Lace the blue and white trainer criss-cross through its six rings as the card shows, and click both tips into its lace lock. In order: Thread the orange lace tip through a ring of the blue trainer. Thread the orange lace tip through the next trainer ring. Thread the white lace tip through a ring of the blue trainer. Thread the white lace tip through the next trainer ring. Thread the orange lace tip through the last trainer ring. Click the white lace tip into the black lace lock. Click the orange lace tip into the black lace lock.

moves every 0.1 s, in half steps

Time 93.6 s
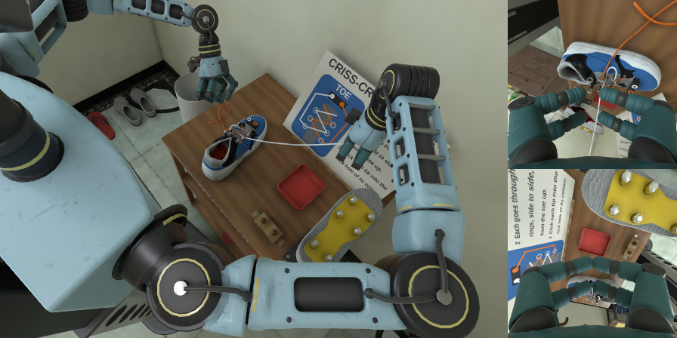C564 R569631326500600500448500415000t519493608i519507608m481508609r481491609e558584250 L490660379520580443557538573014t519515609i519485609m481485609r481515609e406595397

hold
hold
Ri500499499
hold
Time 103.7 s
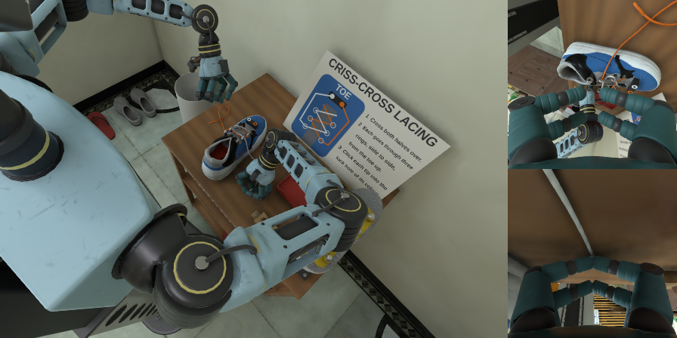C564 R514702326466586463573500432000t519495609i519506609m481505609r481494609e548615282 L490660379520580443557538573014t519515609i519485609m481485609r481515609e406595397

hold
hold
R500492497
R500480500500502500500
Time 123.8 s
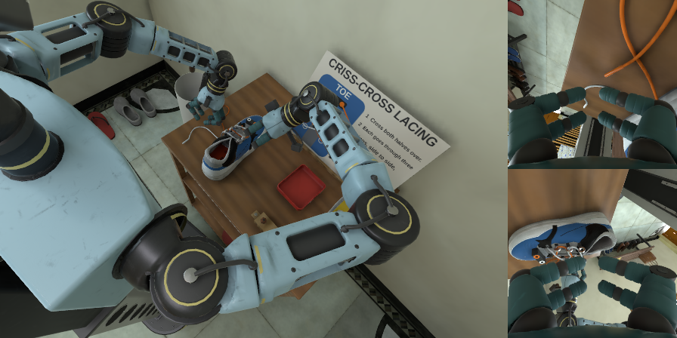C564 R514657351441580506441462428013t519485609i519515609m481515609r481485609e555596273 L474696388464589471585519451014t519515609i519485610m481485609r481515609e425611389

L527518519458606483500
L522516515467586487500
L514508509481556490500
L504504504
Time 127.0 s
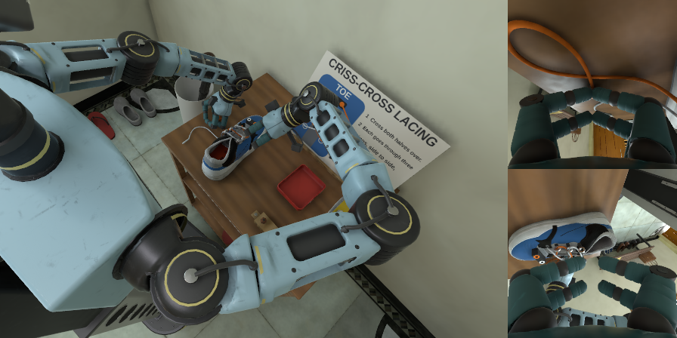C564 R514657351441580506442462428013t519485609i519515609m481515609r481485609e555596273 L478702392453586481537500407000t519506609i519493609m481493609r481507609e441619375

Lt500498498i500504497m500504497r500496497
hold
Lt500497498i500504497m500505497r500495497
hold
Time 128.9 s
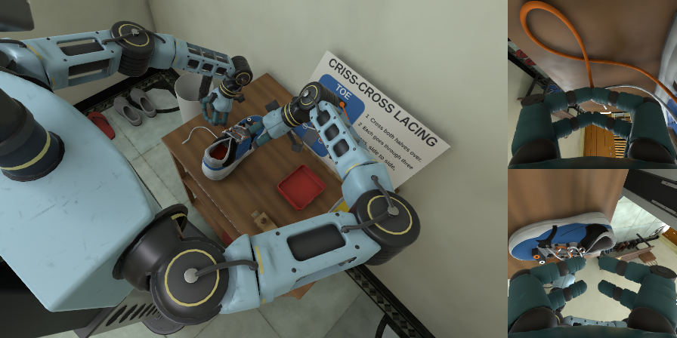C564 R514657351440580506442462428013t519485609i519515609m481515609r481485609e555596273 L478696390454585476548502413000t519505609i519494609m481495608r481505608e439615379

L492448473501440513500t500492493i500513489m500512490r500488490
L493448471501436516500t500491492i500514488m500513489r500487489
L493448471501434516500i500515487m500513488r500486488
L496450471501434516500
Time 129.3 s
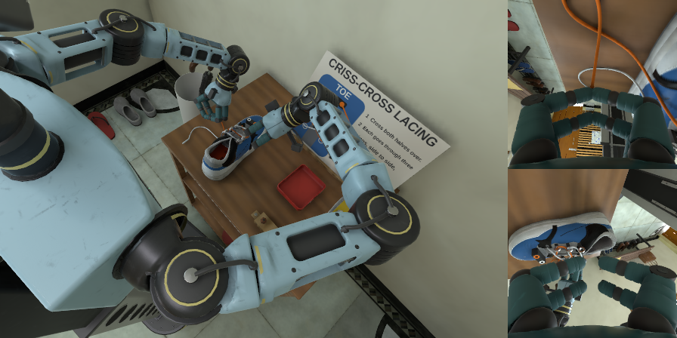C564 R514657351440580506442462428013t519485609i519515609m481515609r481485609e555596273 L477687385459582461576508436000t519505609i519494609m481495608r481505608e433612384

L496450471501434516500
L497450473501434516500
L499452474501432516500
L504454475499432514500
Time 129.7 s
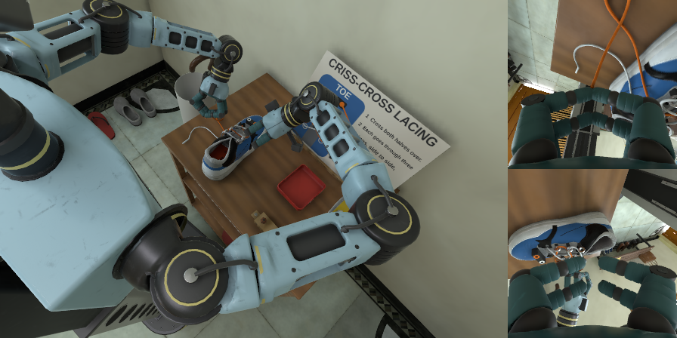C564 R514657351440580506442462428013t519485609i519515609m481515609r481485609e555596273 L478680381468580449593515465000t519505609i519494609m481495608r481505608e425609389

L511458477499432514500
L517464477499434514500
L521470479501434516500
L525474480502434514500
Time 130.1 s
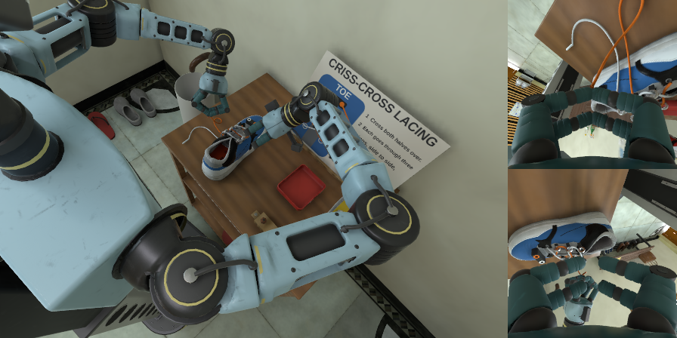C564 R514657351441580506442462428013t519485609i519515609m481515609r481485609e555596273 L481673376485578440597525508000t519505609i519494609m481495608r481505608e418608393

L528478483502434514500
L531480483501434513500e475490509
R499512499501500501500 L531482483501434513500e478486509
R499536499504502504500 L534484484501434513500
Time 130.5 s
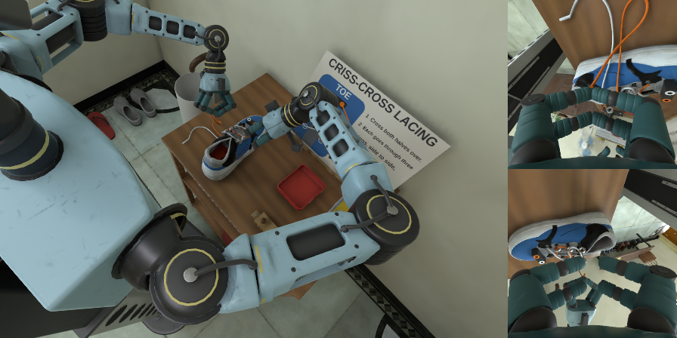C564 R514658351440580506442462428013t519485609i519515609m481515609r481485609e555596273 L487670373503579438584532544000t519505609i519494609m481495608r481505608e413606394

R497558497507502507500 L532488485501434513500
R499570496508504509500 L534490484501436513500
R499572496508504509500 L540494475499446511500
R499574496508504509500 L551498458500466508500
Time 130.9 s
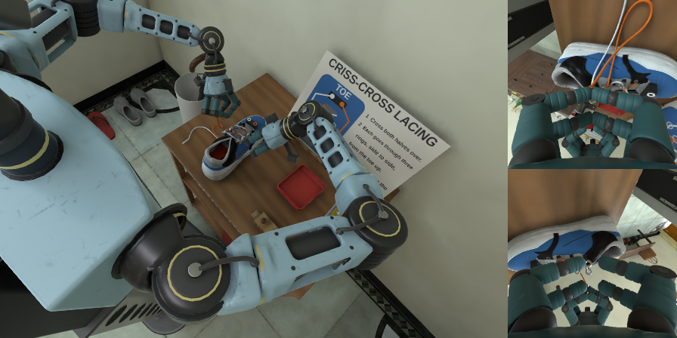C564 R513670351436576511443462428013t519485609i519515609m481515609r481485609e555602272 L494669370518580443560537570000t519505608i519494609m481495608r481505608e410604395

R499560496507504507500 L557504447
R499538496 L556506445
L541508458
L520504474
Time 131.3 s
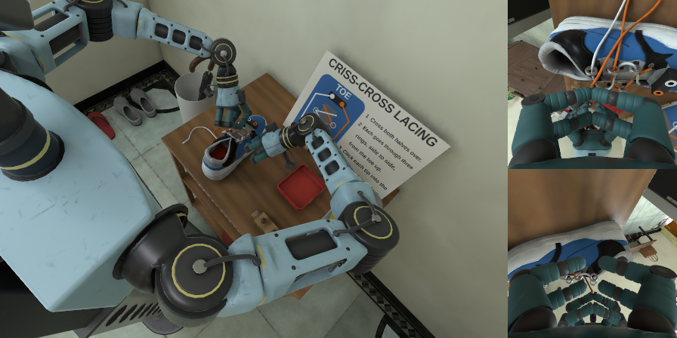C564 R514676350434574513443462427013t519485609i519515609m481515609r481485609e554607272 L503670362518580443557538572000t519505608i519494609m481495608r481505608e418605393

hold
hold
hold
hold
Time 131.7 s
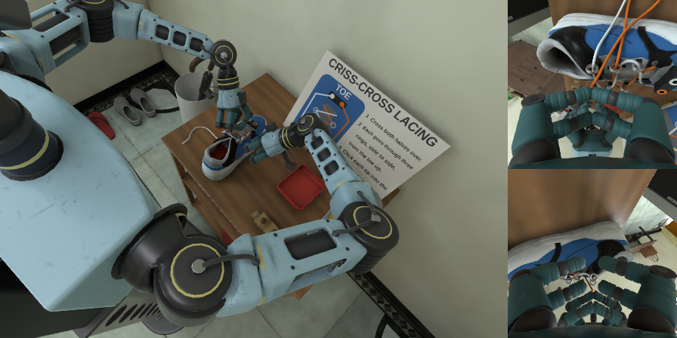C564 R513676350434574513442462427013t519485609i519515609m481515609r481485609e554607272 L503670362519580443557538573000t519505608i519494609m481495608r481505608e418605393

R499496496500502500500 L500496497501502499500
R499494493500504500500 L502494496501504499500
R499494493
R500496494 L502496496
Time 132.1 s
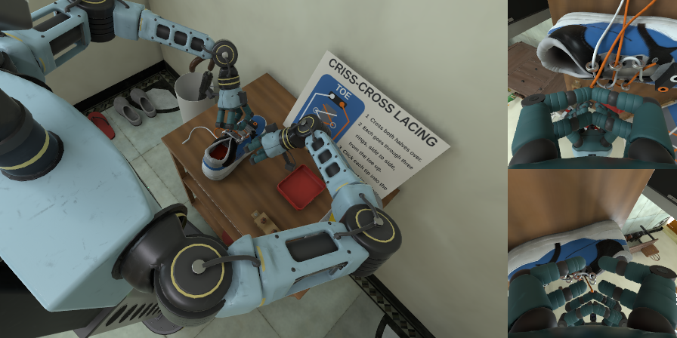C564 R514675350434574514441462428013t519485609i519515609m481515609r481485609e555607270 L503669361518580443559537572000t519505608i519494609m481495608r481505608e419605393

hold
L499500499
hold
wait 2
R494502500 L495508494
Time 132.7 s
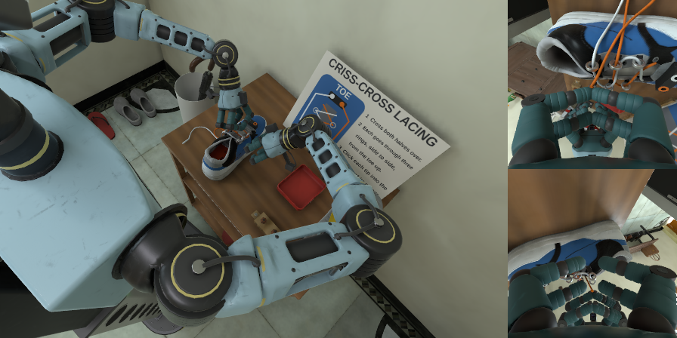C564 R514675350434574515441462429013t519485609i519515609m481515609r481485609e555607270 L503669361518580443559537572000t519505608i519494609m481495608r481505608e419605393

R491506502 L492518491
R487510504 L489526488
R483512505 L491524490
R481514503 L492518491
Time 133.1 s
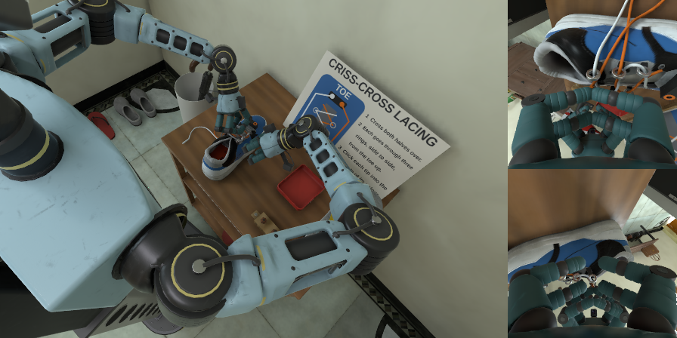C564 R512677350434574514441462428013t519485609i519515609m481515609r481485609e554608271 L502673360518580443559537572000t519505608i519494609m481495608r481505608e419606393

R481514503 L496512493
R483514505 L499506493
R481514506 L503502492
R483512505 L508500491
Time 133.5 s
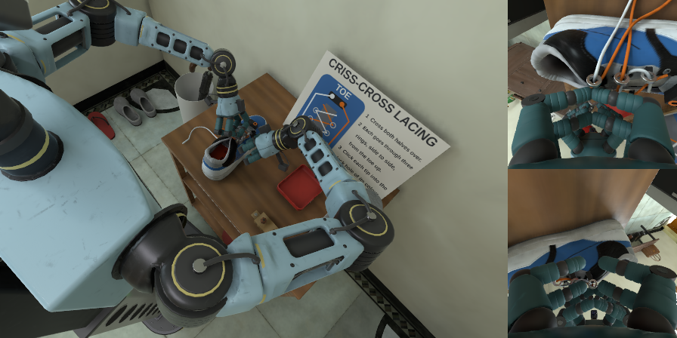C564 R510679351434574514441462428013t519485609i519515609m481515609r481485609e553609273 L502675359518580443559537572000t519505608i519494609m481495608r481505608e419607392

R484508503 L511498488
R487504504 L513498488
R488500505 L515498487
R491498505 L515498487
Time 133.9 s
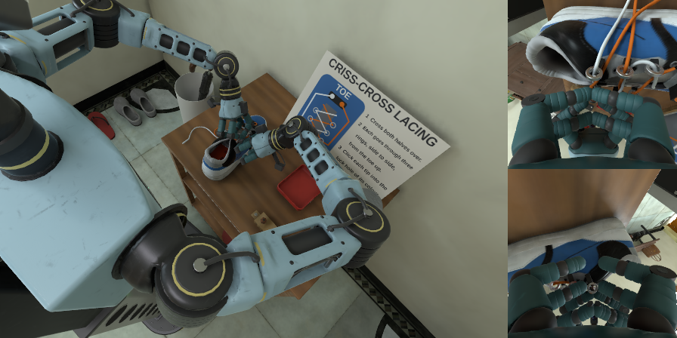C564 R507681352434574514441462429013t519485609i519515609m481515609r481485609e553610274 L505675357518580443559537572000t519505608i519494609m481495608r481505608e421607392

R493498504 L512498487
L508498491
hold
hold
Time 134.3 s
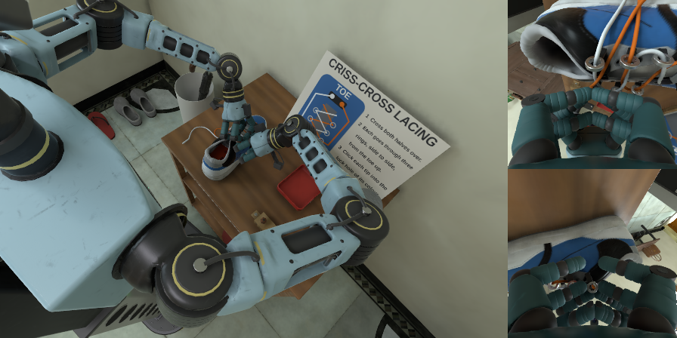C564 R506681353434574514441462429013t519485609i519515609m481515609r481485609e552610275 L506675355518580443559537572000t519505608i519494609m481495608r481505608e423607391

hold
Rt500505500i500495500m500495500r500505500
hold
Rt500505500m500495500r500505500
Rt500505500i500495500m500495500r500505500
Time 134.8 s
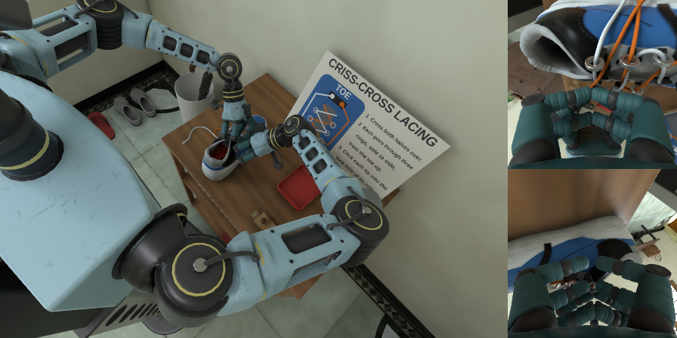C564 R506681353434574515441462429006t519489609i519511609m481511609r481489609e552610275 L507675355518580443559537572000t519505608i519494609m481495608r481505608e423607391

Rt500505500i500495500m500495500r500505500
Rt500505500i500495500m500495500r500505500
Rt500500499i500500499m500499499r500501499
Rt500500498i500498498m500497497r500503497
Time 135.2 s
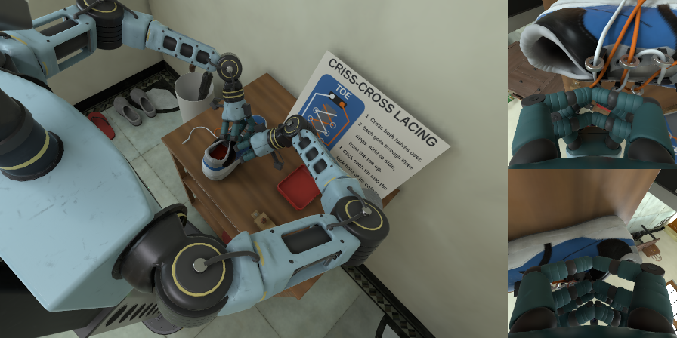C564 R506681353434574515441462429000t519494609i519507609m481508610r481492610e552610275 L506675355518580443559537572000t519505608i519494609m481495608r481505608e423607391

Ri500499498m500498497r500502497
Rt500501499i500498498m500497497r500503497
Rt500502499i500497498m500495497r500504497
Rt500501500i500499499m500498498r500502498
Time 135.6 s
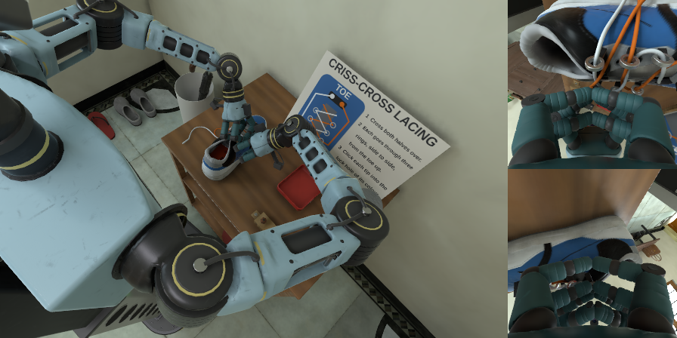C564 R506681353434574515441462429000t519493608i519507608m481508609r481492609e552610275 L507675355518580443559537572000t519505608i519494609m481495608r481505608e423607391

Rm500498499r500502499 Lt500493495i500512491m500510492r500490492
Lt500498499i500504497m500503498r500497498
Lt500506501i500494500m500493501r500507501
Lt500510501i500491500m500490501r500510501
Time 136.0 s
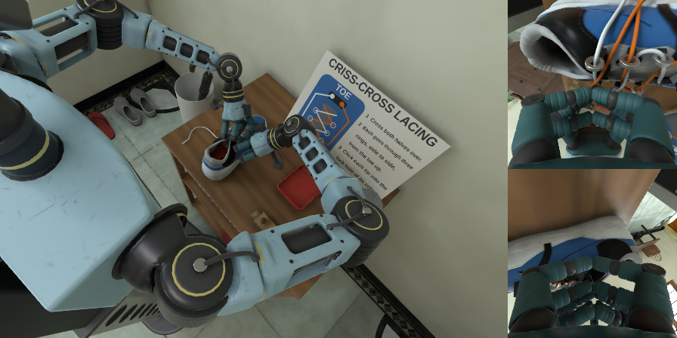C564 R506681353434574515441462429000t519493608i519507608m481508609r481492609e552610275 L506675355518580443559537572000t519505609i519494609m481494609r481506609e423607391

Lt500509500
hold
hold
hold
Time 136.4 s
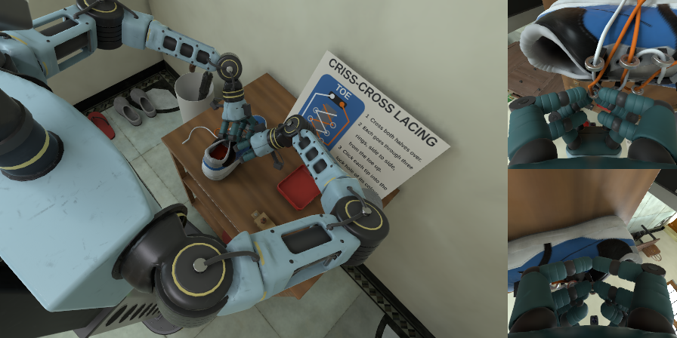C564 R506681353434574515441462429000t519493608i519507608m481508609r481492609e552610275 L506675355518580443559537572014t519515609i519485610m481485610r481515610e423607391

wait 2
R500500497
R506500492
R516498485 L499498499
R528496475 L498488504
R537494470501498499500 L501474510
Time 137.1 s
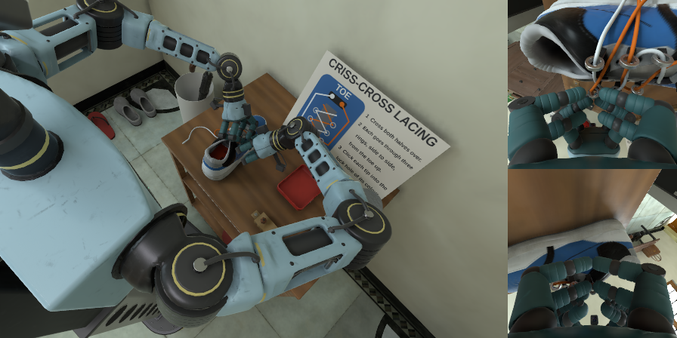C564 R508681352434574515441462429000t519493608i519507608m481508609r481492609e553610273 L506675355518580443559537572014t519515609i519485610m481485610r481515610e423607391

R547482466501494486500 L499458517
R553468466500488470500 L494450524
R558448469500482452500 L480446531
R561434470499478439500 L464448538
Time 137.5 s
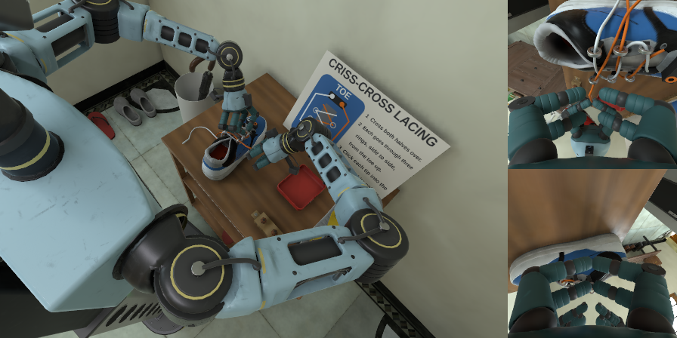C564 R518676345444582512441471425000t519493608i519507608m481508609r481492609e556603267 L506667359518580444559537572014t519515609i519485610m481485610r481515610e421604392

R563426471498476432500 L447456542
R564422472497476430500 L432464544
R565420471497478436500e500424494 L425470545
R568418469496482445500e499432484 L424470544e434480513
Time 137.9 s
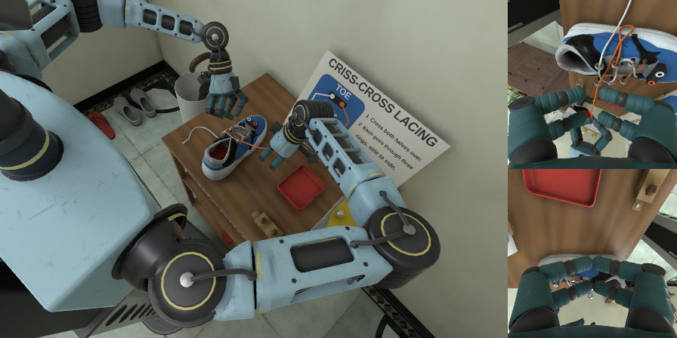C564 R528666341474596507443490418000t519493608i519507608m481508609r481492609e557590265 L498661366519580444559537572014t519515609i519485610m481485610r481515610e410600396

R573412462495488461500e499444472 L433474539
R580408455494494476500 L444478531
R585406451492498485500 L465488518
R585408451492498488500
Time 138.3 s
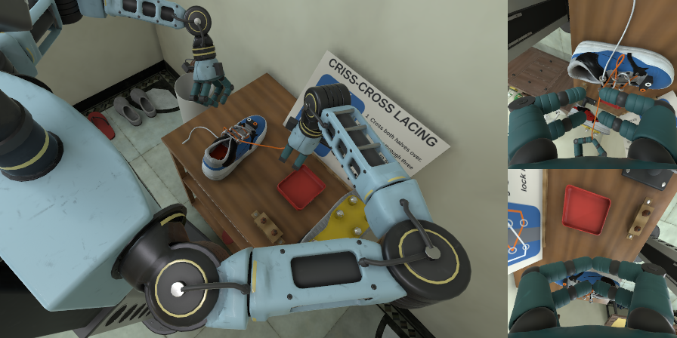C564 R543649333496600503448501415000t519493608i519507608m481508609r481492609e557582257 L486656373519580444559537572014t519515609i519485610m481485610r481515610e401598397

R575418458492500491500
R560432465493500493500
R537458478
R516478488
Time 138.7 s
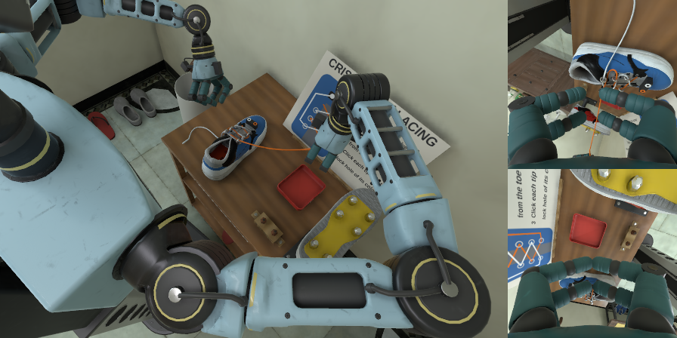C564 R555637327501600500448500415000t519493608i519507608m481508609r481492609e557579250 L486656373518580443559537572014t519515609i519485610m481485610r481515610e400598397

R504492496
hold
hold
hold
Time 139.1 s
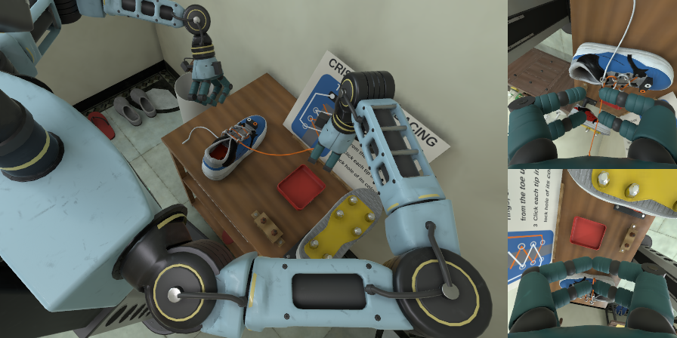C564 R555637327501600499448500415000t519493608i519507608m481508609r481492609e557579250 L486656373518580443559537572014t519515609i519485610m481485610r481515610e400598397

hold
hold
hold
R494520514503516500500 L489504497500514497500
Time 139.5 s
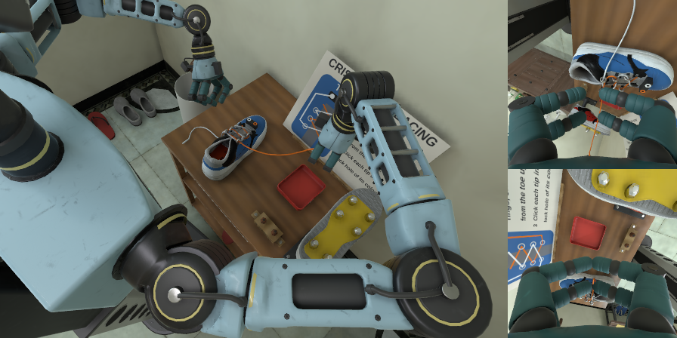C564 R555637327501600499448500415000t519493608i519507608m481508609r481492609e557579250 L486656373518580443559537572014t519515609i519485610m481485610r481515610e400598397

R490542531504534502500 L476508492499530493500
R486572553507558505500 L462516488501548489500
R483588566510572505500 L454520487499560484500
R479600575512580505500e499526568 L448522487501568483500
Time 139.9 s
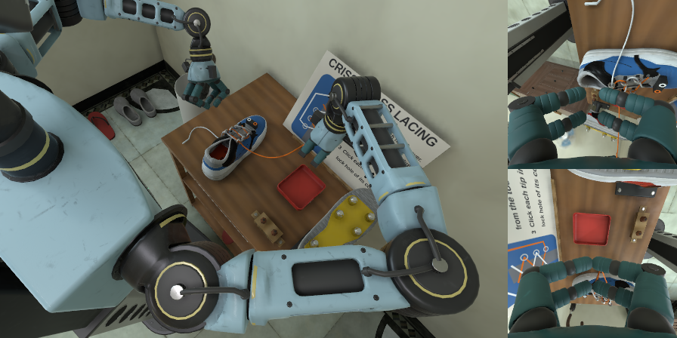C564 R554644332500600501431501428000t519493608i519507608m481508609r481492609e557582257 L482658372511580441573534560014t519515609i519485610m481485610r481515610e400599397

R477604577512584505500e494526572 L444522485501570483500
R474604576512584505500i500499500e492534572 L443522487501570483500
R470604575512584505500e487542576 L444524488501570483500
R464602567514580504500 L447526488501570483500
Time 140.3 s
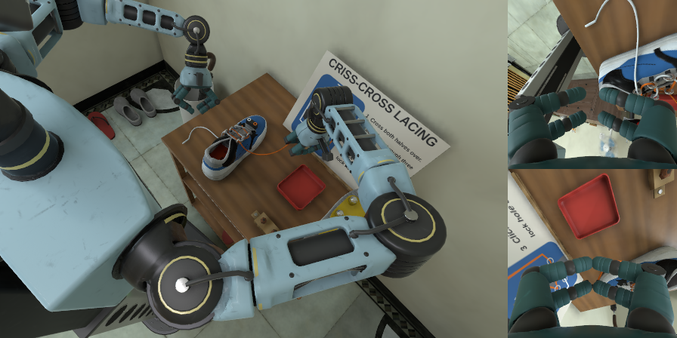C564 R550664347499600508403501474000t519493608i519507608m481508609r481492609e556587270 L471662370493580440595524521014t519515609i519485610m481485610r481515610e400601397

R454602557511572503500 L451530490501570483500
R444600536507548502500 L455532492501570483500
R437596519501524501500 L458536495501570483500
R428592503497508500500 L461550495501566483500
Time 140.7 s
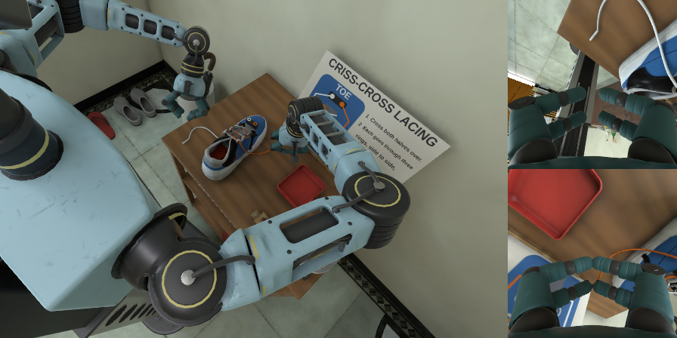C564 R542682355501599511400500507000t519493608i519507608m481508609r481492609e553595280 L463668369478581446597513480014t519515609i519485610m481485610r481515610e401603396

R424588493494502500500 L463566495501560486500
R423580477493500501500 L473582494501556486500
R429572462493500501500e485528522 L482592495502552487500
R439554444493500501500 L492596497502548487500e536532489
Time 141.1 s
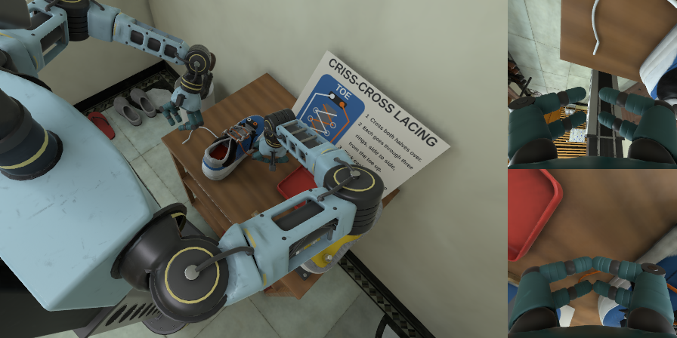C564 R531694354501600508400500507000t519493608i519507608m481508609r481492609e549602286 L458679369468583454587506451014t519515609i519485610m481485610r481515610e404608395

R452536431493500501500 L496594498502546487500
R461522420490500501500 L497582500501540489500
R465518416490500501500 L497566500502534490500
R468516416490500501500 L499542499
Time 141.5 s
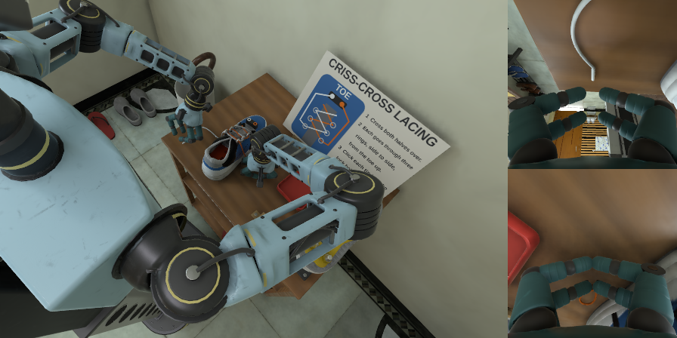C564 R522701342500600503400500508000t519493608i519507608m481508609r481492609e551602284 L457695369463585463572501430014t519515609i519485610m481485610r481515610e409614393

R469516418490500501500 L500520500502510496500
R472512426
R475510439493500501500 L499500499
R484506461 L499498499501500499500
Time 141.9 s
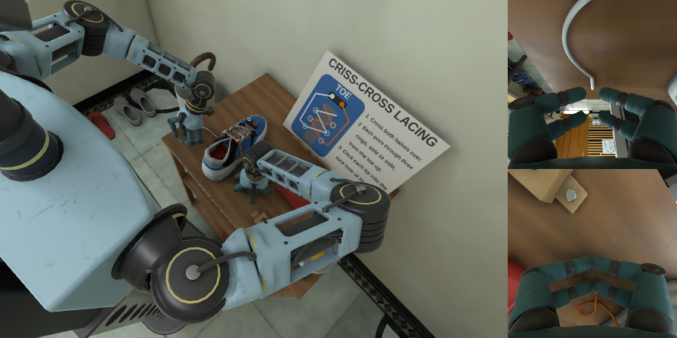C564 R517704328500600498400500508000t519493608i519507608m481508609r481492609e553603279 L457699369462586466567500425014t519515609i519485610m481485610r481515610e410615392

hold
hold
hold
hold
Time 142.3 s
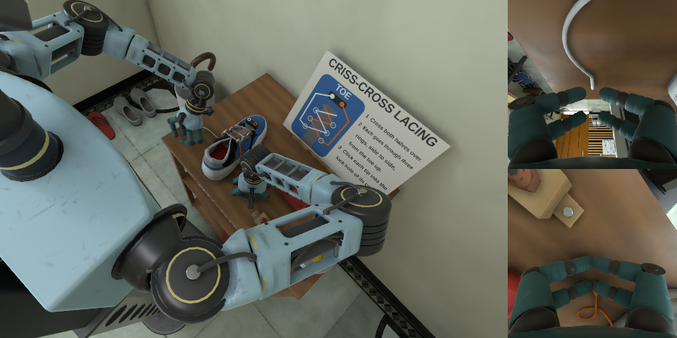C564 R516704326500600497400500508000t519493608i519507608m481508609r481492609e553603278 L457699369463586466567500425014t519515609i519485610m481485610r481515610e410614393

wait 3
Rt500498500i500501500m500500499r500500499
Rt500494501i500505501m500504500r500496500
Rt500492501i500508501m500506500r500494500
Rm500506500r500494500
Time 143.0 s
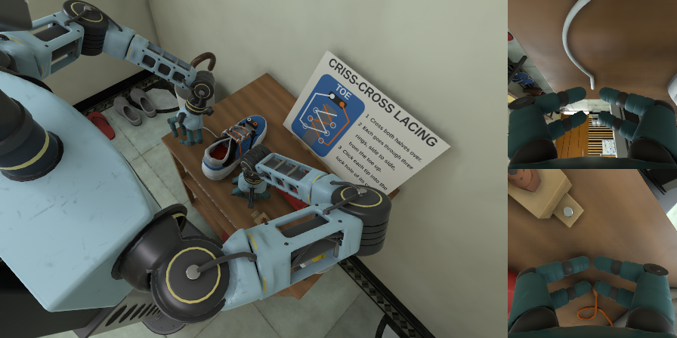C564 R516704326500600497400500508006t519488609i519510609m481511609r481489609e553603278 L457699369463586466567500425014t519515609i519485610m481485610r481515610e410614393

hold
hold
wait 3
R499498499500498500500
R499488499499492501500
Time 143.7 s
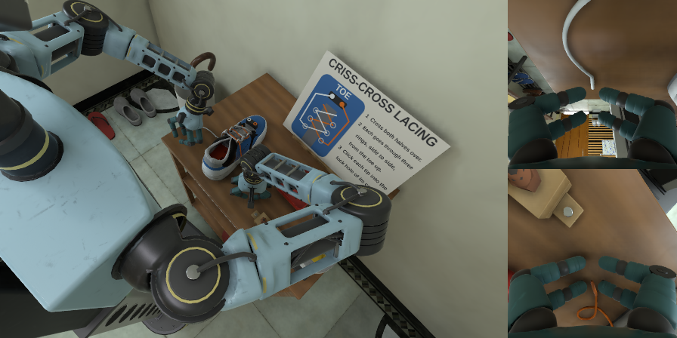C564 R516704326500600497400500507014t519485609i519515609m481515609r481485609e553603278 L457699369463586466567500425014t519515609i519485610m481485610r481515610e410614393

R499478499496482504500
R503468500493462507500
R506462500487442509500e499472511
R507464502481416514500e493472525
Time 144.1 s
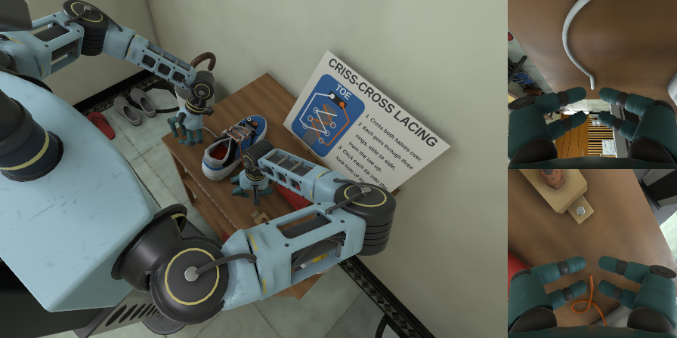C564 R516701326498600494400497494014t519485609i519515609m481515609r481485609e553601278 L457699369463586466567500425014t519515609i519485610m481485610r481515610e410614393

R508470503476396518500e487480536
R507480505475384520500e482494540
R505486506476378524500
R501492504483378532500
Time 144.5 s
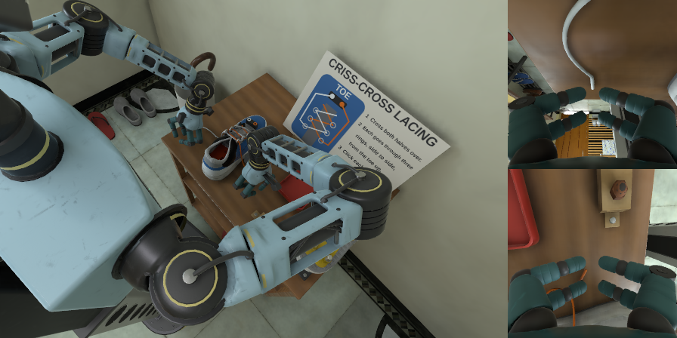C564 R518696326496597476428481433014t519485609i519515609m481515609r481485609e551598285 L457699369463586466567500425014t519515609i519485610m481485610r481515610e410615393

R501498504491380541500
R498502504494382548500
R500504506496382549500
R497506505496382549500
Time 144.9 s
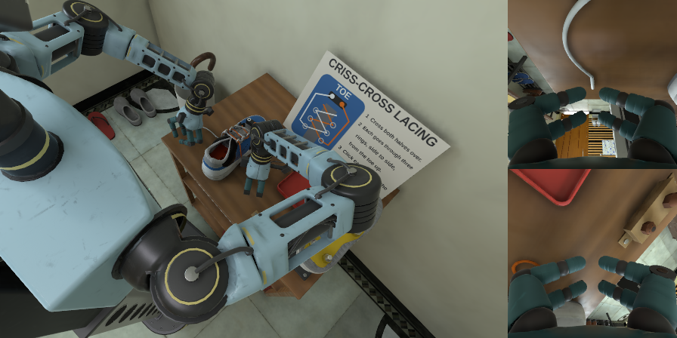C564 R518696327491594467495466406014t519485609i519515609m481515609r481485609e549602287 L457699369463586466567500425014t519515609i519485610m481485610r481515610e410615393

R495508507496382549500
R494510508497382551500
R494510508497382551500
R494508508497382551500
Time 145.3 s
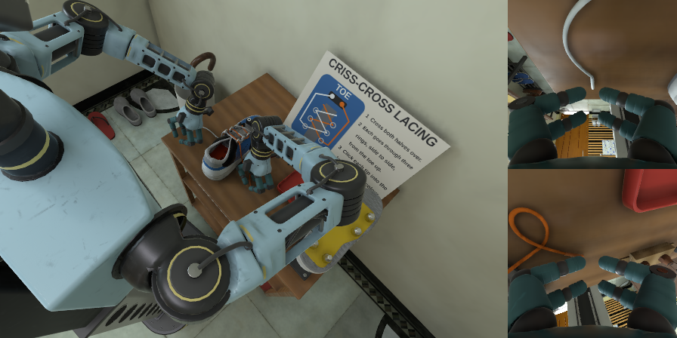C564 R517697328490590458565474428014t519485609i519515609m481515609r481485609e545606291 L457699369463586466567500425014t519515609i519485610m481485610r481515610e410615393

R493508507496384549500
R494508505496398544500e471512531
R496506504497416535500
R497504503499448523500
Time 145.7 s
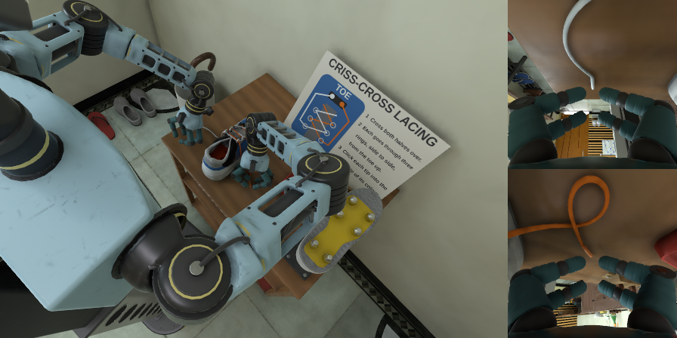C564 R516699330495587450598495481014t519485609i519515609m481515609r481485609e541609296 L457699369463586466567500425014t519515609i519485610m481485610r481515610e410614393

hold
hold
hold
hold
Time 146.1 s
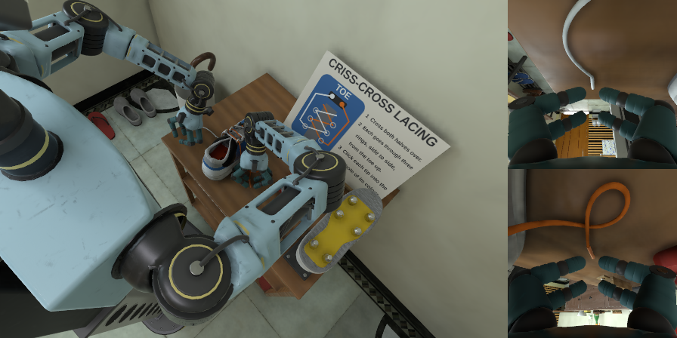C564 R516699330496586450600500492014t519485609i519515609m481515609r481485609e540609297 L457699369463586466567500425014t519515609i519485610m481485610r481515610e410614393

L500506497500494500500
L501512499500488500500
R496506498500504500500 L501514499500488500500
R492512500500508500500 L501512499
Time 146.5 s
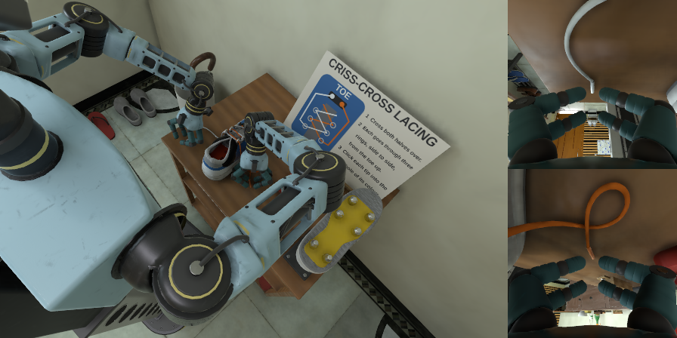C564 R516699330496586450600500492014t519485609i519515609m481515609r481485609e540609297 L457700369464586464570500429014t519515609i519485610m481485610r481515610e410615392

R492518500500508500500 L500512497
R494518500 L500512497
hold
hold
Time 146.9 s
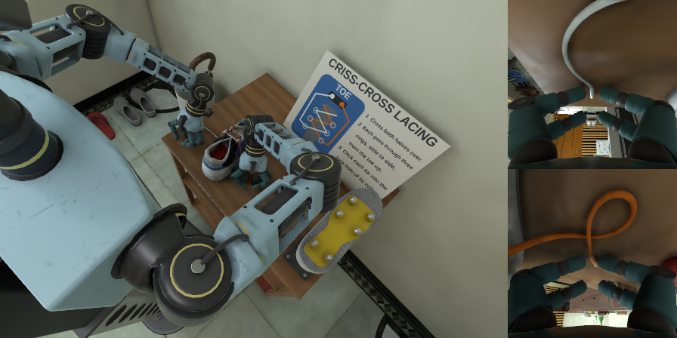C564 R515702330494586450599500488014t519485609i519515609m481515609r481485609e539612298 L457702369465586464571500430014t519515609i519485609m481485610r481515610e410616392

L499500499
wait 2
Rt500505500i500495500m500495500r500505500 Lt500495500i500505500m500506499r500494499
R497500497 L497500500
Rt500505500i500495500 Lt500495500i500505500
Rt500505500i500495500m500495500r500505500 Lt500495500i500505500m500505500r500495500
